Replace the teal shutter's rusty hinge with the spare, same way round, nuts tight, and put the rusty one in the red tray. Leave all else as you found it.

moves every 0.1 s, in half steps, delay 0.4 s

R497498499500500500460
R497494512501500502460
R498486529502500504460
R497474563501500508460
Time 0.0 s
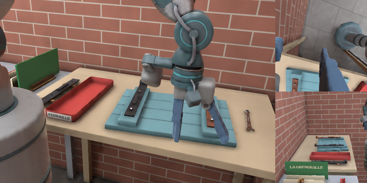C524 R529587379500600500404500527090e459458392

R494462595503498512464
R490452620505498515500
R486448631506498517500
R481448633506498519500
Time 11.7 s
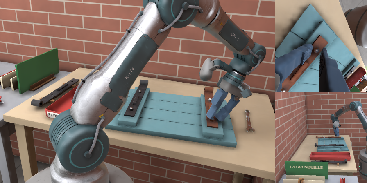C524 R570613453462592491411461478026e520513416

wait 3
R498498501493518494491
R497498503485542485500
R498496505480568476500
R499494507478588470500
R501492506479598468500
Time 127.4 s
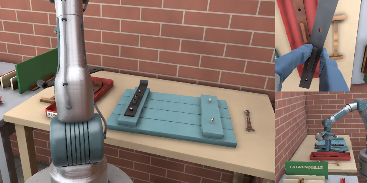C524 R435603518499600501426499567026e456503431

R609494469499554498500
R609494469499554498500
R610494471497554499500
R609496469497554499500
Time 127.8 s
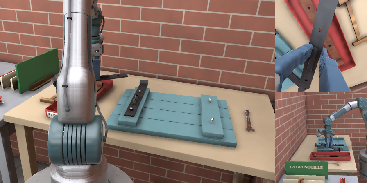C524 R458603512499600500459499591026e464500424

R610494471497554499500
R609494469499552498500
R609494469499552498500
R609494469499554498500
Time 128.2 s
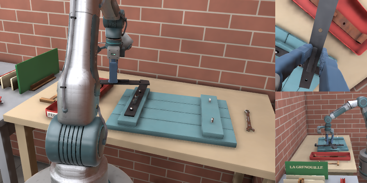C524 R481603507499600501498499600026e471498420

R610494471497554499500
R610496471497554499500
R608496472499554498500
R608494472499554498500
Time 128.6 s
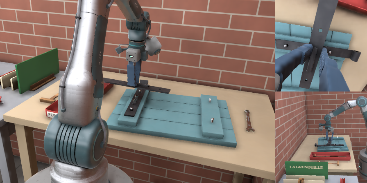C524 R504603501499600501537500593026e477498418

R608494472500554500500
R610496471500554500500
R610494471499552498500
R608494472499552498500
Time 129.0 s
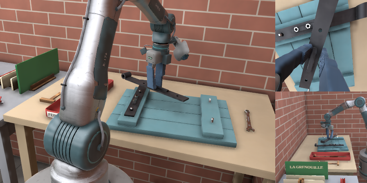C524 R527603495500600500571500570026e485499418

R606494472500554500500
R606496472500554500500
R600502473499550498500
R586510477499542498500
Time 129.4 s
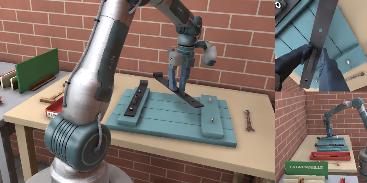C524 R551603489500600500593500537026e495502420

R561522484502530499500
R537530490502520499500
R517526494
R504514500
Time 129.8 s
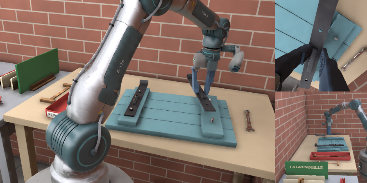C524 R573604484499600500600501498026e507508422

R497504499
hold
R497494499
hold
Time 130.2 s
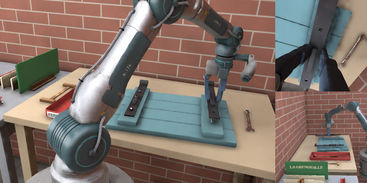C524 R583610481500600500598500481026e514512424

hold
hold
R496492500
R494492501
hold
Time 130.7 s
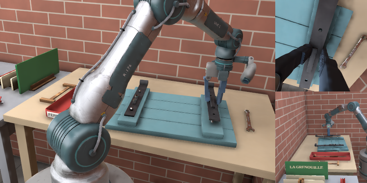C524 R583612481500600500598500482026e514513424

hold
hold
R498498495503502501500
R499500492
R499504492
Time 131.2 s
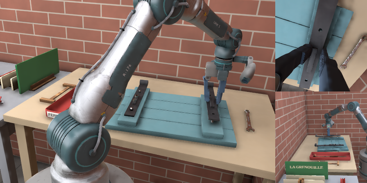C524 R583612482500600500598500482026e514513424

R498506496
R497508499
R497506499
R497506499
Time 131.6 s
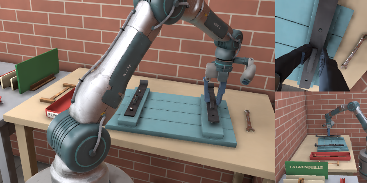C524 R583613481500600501598500481026e514512424

R497504499
R497500499
hold
hold
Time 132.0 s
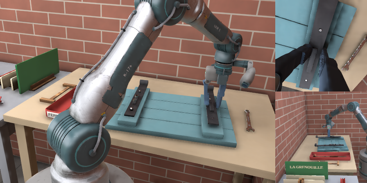C524 R583616481500600500598500481026e514513424

R497496499
R497500499
R497502499
R497500499
hold
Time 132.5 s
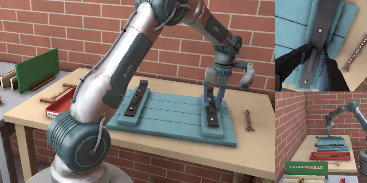C524 R583617481500600500598500481026e515513424

R497498499
hold
hold
R497502499498500501510
R497502499498500501507
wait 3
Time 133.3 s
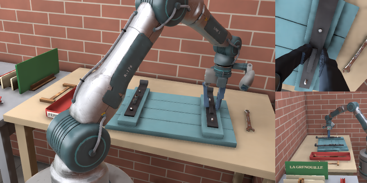C524 R583618481500600501598500481026e515514425

hold
R497498497
R498492496
R501482497
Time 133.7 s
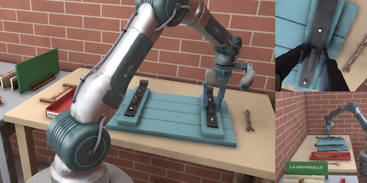C524 R583618481500600500598500481032e516514425

R501470497
R490460498502490499497
R470450500501470502500
R446452502502446505500
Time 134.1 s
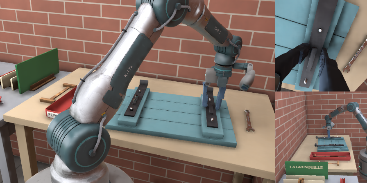C524 R583617481499600500598501481033e515514425

R425468505505424506500
R412486504506410508500
R408494504508404507500
R409498503510404507500
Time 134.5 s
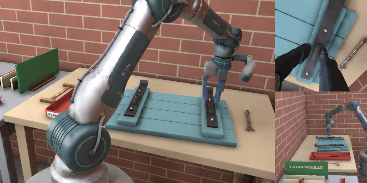C524 R579609481498600500600502495030e512511423

R409496503510406509500
R410496505512406508500
R408498506515406509500
R408498504517406508500
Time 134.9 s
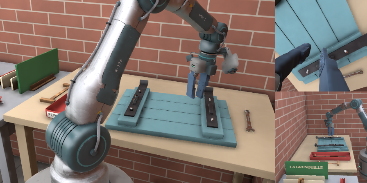C524 R562606482493600502582505558030e504506420

R408496504518406507500
R408496504518406507500
R409496503520406506500
R408498506523406507500
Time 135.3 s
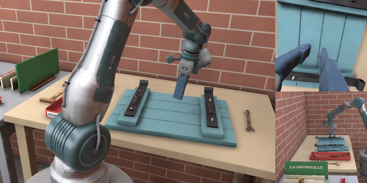C524 R543606482486599503525501597030e495501417

R408498504525406506500
R412498504525410506500
R418500504524416505500
R430502505522428505500
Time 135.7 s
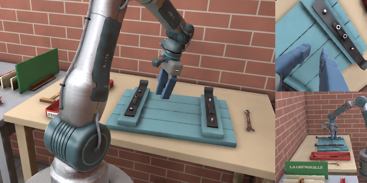C524 R524606483479598504458487590030e488498413

R442506502520442504500
R461510502514462502500
R478512501507480501500
R491510500503492503500
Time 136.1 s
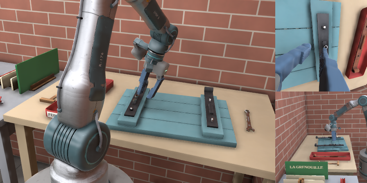C524 R506607484473596505414473543030e482496410

R497504499501498502500
hold
hold
hold
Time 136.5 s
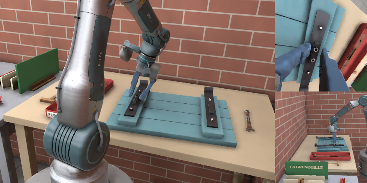C524 R499609485470595506407469519030e480496410

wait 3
R501500497
hold
R499498498
hold
R497498499500500500488
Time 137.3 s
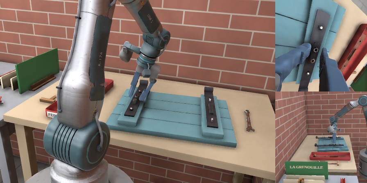C524 R499610485469595506407469518030e480496410

R498504501
R498510505
R497516503
R498518501
R499516498
R501512497
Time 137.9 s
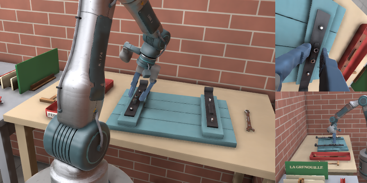C524 R499610485469595506407469518025e480496411

R503506497
R503502497
R502500499
R502498499500500500497
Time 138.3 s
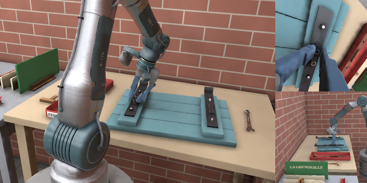C524 R499614485469595506407469518018e482497413

hold
R501498497
hold
hold
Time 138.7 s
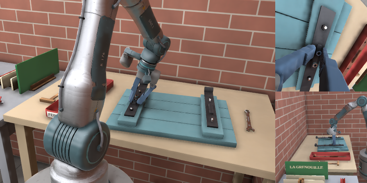C524 R499615485469595506407469518018e482497414

R499498498500500500496
hold
R499498498502500499496
hold
